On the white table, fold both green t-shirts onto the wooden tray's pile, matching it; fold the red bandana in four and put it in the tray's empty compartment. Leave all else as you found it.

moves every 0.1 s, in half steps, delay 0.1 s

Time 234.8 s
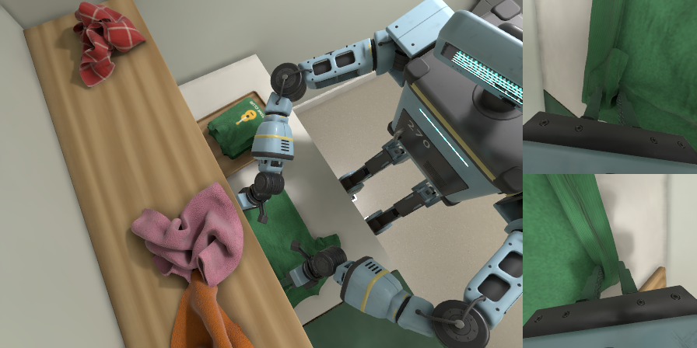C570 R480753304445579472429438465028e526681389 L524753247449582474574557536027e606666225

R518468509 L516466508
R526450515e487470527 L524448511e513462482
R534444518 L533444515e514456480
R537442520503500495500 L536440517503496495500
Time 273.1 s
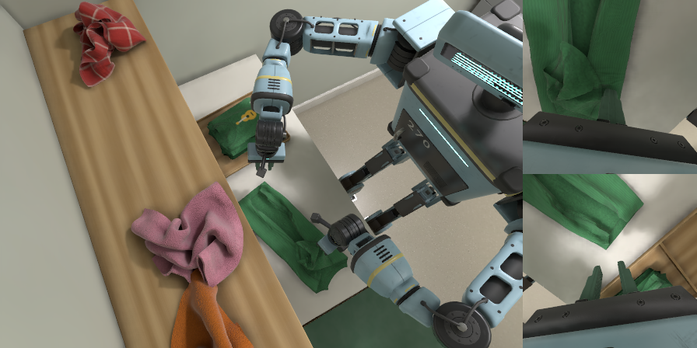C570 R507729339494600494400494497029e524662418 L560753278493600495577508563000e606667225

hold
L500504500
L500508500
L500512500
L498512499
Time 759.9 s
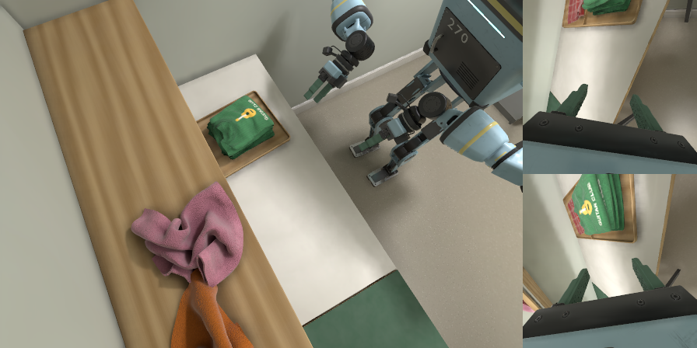C570 R547711395438564455552577538077e575671496 L587709349435573480560566545077e669652301

hold
hold
hold
hold
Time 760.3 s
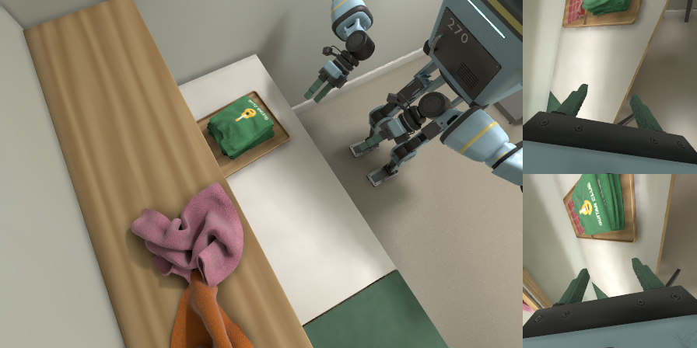C570 R547711395438564455552577538077e575671496 L587709349435573480560566545077e669652301

done
